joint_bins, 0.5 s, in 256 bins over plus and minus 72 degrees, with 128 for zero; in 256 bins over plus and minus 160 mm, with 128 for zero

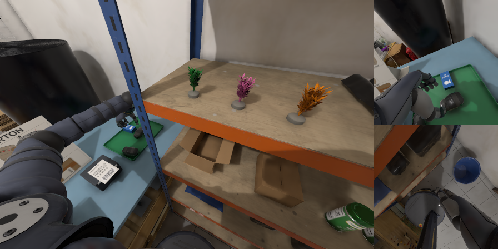R joints 55 124 -124 124 117 -31 52, 90 -381 811, 3 88 -47, 6 -47 -88, 30, tips 56 104 74, 27 144 97, 4 153 102, -18 145 97, -40 122 85. L joints 57 61 -58 87 43 -97 117, 558 502 901, 18 -9 -98, 9 -99 10, 55, tips 15 -12 125, 21 -82 126, 4 -82 125, -12 -82 122, -28 -84 109. Torso joints 683. Base. Head 17 43. Camera 129 24 1400, 70 22 -68, 30 -96 0

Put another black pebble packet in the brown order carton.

128 128 128 128 128 128 128 78 128 128 128 128 128 128 128 128 128 128 128 128 128 128 128 121 117 126 112 121 139 132 145 128 128 128 128 128 128 128 128 128 128 128 128 128 128 128 128 128 128 128 128 128
